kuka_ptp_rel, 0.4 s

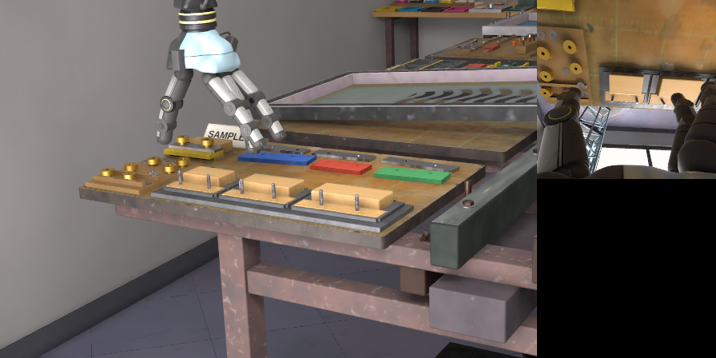R joints -26 21 -11 131 9 29 55, 516 138 90, 0 1 -100, 69 -73 0, 152, tips 0 -91 177, 30 120 160, 0 90 178, -30 122 159. Torso joints 589. Base. Camera 295 -1281 431, 21 94 -28, 97 -24 -6

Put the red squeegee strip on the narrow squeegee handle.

PTP_REL {A1 -2.34, A2 0.43, A3 -1.55, A4 -1.41, A5 -3.86, A6 -0.31, A7 1.10}
GRIP(139.1)
SET_thumb({thumb_x 0.0, thumb_y 12.1, thumb_z 0.4})
SET_index({index_x 0.0, index_y 4.3, index_z -3.4})
SET_middle({middle_x 0.0, middle_y -11.0, middle_z 0.0})
